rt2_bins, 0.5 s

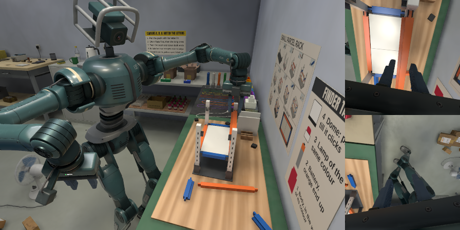R 370 -404 248, -27 23 -94, -74 -67 5, 41. L 558 214 279, 1 0 -100, 98 20 1, 31. Base. Camera 799 -570 645, -54 72 -45, 81 59 -3

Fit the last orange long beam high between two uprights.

0 128 128 128 128 128 128 160 122 138 145 128 129 100 206 128 128 128
